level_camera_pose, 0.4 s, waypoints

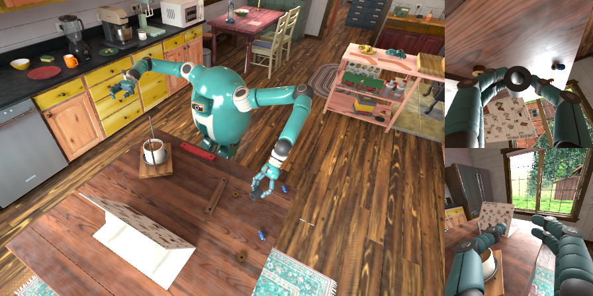R -505 652 1096, -5 -1 -100, -100 -2 5, 40, tips 0 -29 146, 12 28 147, -12 28 147. L 201 900 689, -39 81 -45, 53 -20 -83, 31, tips 0 24 144, 12 -23 146, -12 -26 146. Base. Camera 1898, 2 67 74, 100 -3 0
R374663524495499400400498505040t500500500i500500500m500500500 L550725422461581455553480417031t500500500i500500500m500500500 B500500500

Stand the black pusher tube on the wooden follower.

R374663524495499400400497505040 L531720433453580462504459409016t500479492i500518494m500520494
